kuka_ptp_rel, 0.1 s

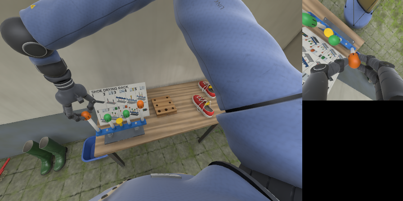R joints 118 -5 -100 110 -66 22 77, 498 275 326, -3 4 -100, -66 75 5, 23, tips 0 -21 175, 15 25 178, -15 24 178. Torso joints 708. Base. Head -10 47. Camera 135 -14 762, 66 -11 -74, -17 -99 0

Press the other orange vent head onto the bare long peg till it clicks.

GRIP(8.2)
SET_thumb({thumb_x 0.0, thumb_y -21.0, thumb_z 12.0})
SET_index({index_x 0.0, index_y 18.0, index_z 8.0})
SET_middle({middle_x 0.0, middle_y 17.0, middle_z 7.0})
